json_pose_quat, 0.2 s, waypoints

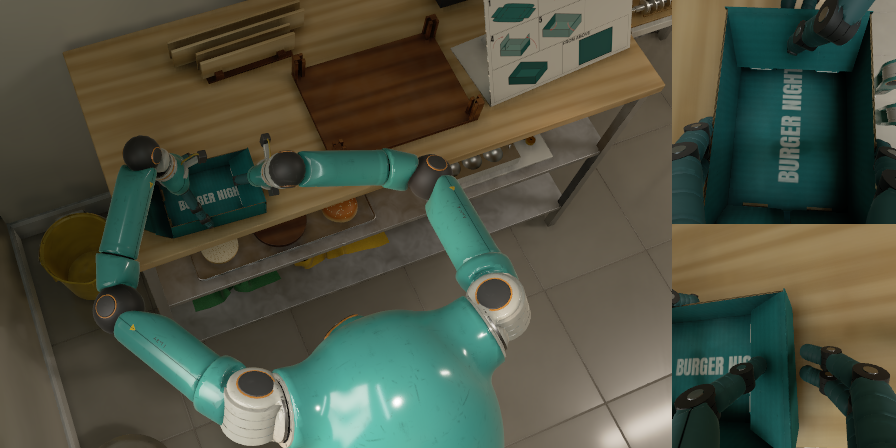R 592 46 46, 47 13 -87, -6 -98 -18, 31, tips 0 -26 146, 12 23 146, -12 23 146. L 610 169 45, 1 -41 -91, -100 6 -4, 126, tips 0 87 138, 12 -72 148, -12 -72 147. Base. Camera -224 311 1642, 37 -22 -90, -39 -92 7
{"right": {"position": [0.592, 0.046, 0.046], "rotation": [0.079, -0.967, 0.051, -0.238], "gripper": 0.031, "thumb": [0.000, -0.026, 0.146], "index": [0.012, 0.023, 0.146], "middle": [-0.012, 0.023, 0.146]}, "left": {"position": [0.610, 0.169, 0.045], "rotation": [0.139, 0.667, -0.716, 0.156], "gripper": 0.126, "thumb": [0.000, 0.087, 0.138], "index": [0.012, -0.072, 0.148], "middle": [-0.012, -0.072, 0.147]}, "base": [0.000, 0.000, 0.000]}

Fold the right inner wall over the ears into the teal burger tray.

{"right": {"position": [0.591, 0.045, 0.032], "rotation": [-0.008, -0.969, 0.030, -0.245]}, "left": {"position": [0.609, 0.169, 0.041], "rotation": [0.140, 0.667, -0.715, 0.155], "thumb": [0.000, 0.075, 0.144], "index": [0.012, -0.064, 0.151], "middle": [-0.012, -0.061, 0.151]}}
